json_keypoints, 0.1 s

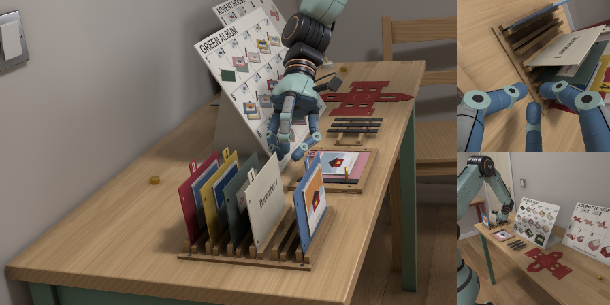R 428 436 90, 0 76 -65, 83 37 42, 17, tips 0 -17 147, 14 8 147, -14 8 147. Base. Camera 107 1459 503, 36 -86 -35, -93 -35 -11
{"arm": {"points": [428.9, 344.7, 167.9, 413.0, 428.9, 81.9, 443.7, 442.5, 97.5], "thumb": [0.0, -16.7, 146.9], "index": [14.5, 8.2, 146.9], "middle": [-14.1, 8.1, 146.5]}, "base": [0.0, 0.0, 0.000]}

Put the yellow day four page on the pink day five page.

{"arm": {"points": [435.7, 341.0, 155.6, 427.0, 439.0, 84.3, 454.4, 450.7, 106.8], "thumb": [0.0, -16.8, 147.0], "index": [14.7, 8.5, 147.0], "middle": [-14.4, 8.4, 146.7]}}
